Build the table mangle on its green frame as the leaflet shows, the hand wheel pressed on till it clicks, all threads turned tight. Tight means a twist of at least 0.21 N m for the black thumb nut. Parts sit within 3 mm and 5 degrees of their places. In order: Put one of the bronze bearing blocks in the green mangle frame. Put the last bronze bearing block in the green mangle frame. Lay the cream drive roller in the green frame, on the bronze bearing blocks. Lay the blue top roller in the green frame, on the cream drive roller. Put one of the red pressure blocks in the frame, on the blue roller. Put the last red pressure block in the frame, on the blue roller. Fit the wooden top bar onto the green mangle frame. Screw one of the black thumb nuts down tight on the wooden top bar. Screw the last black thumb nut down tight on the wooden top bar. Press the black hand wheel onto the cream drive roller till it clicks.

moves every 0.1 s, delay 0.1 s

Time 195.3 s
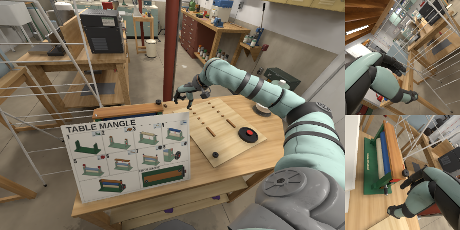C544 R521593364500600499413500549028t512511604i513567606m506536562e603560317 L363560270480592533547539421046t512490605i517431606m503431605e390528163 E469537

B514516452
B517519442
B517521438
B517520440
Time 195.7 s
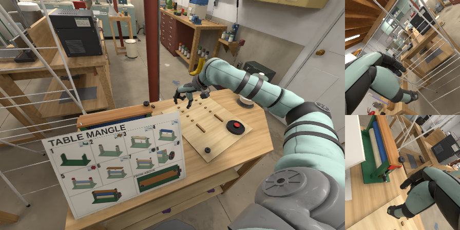C544 R521593364500600499413501549028t512511604i513567606m506536562e604560316 L363561270480592533547538421046t512490605i517431606m503431605e391528163 E469537

B515517447
B511513460
B506508477
hold
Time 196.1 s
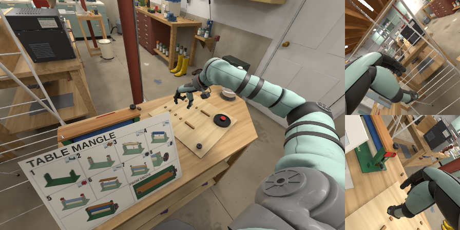C544 R522593363500600499413501549028t512511604i513567606m506536562e605560316 L363560269480592533547538421046t512490605i517431606m503431605e392528162 E469537

hold
hold
hold
hold
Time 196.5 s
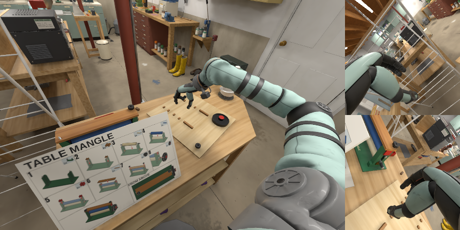C544 R521593364500600499413500549028t512511604i513567606m506536562e604560317 L363560270480592533547539421046t512490605i517431606m503431605e390528163 E469537

hold
hold
hold
hold
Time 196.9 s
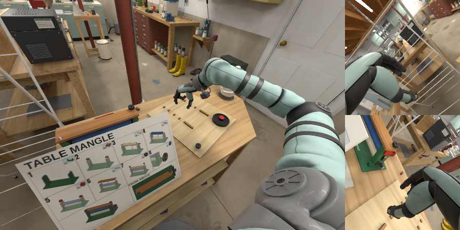C544 R521593364500600499413500549028t512511604i513567606m506536562e604560316 L363560270480592533547539421046t512490605i517431606m503431605e391528162 E469537

hold
R505506496500495500500
R511514492500489500500
R517521489500484500500
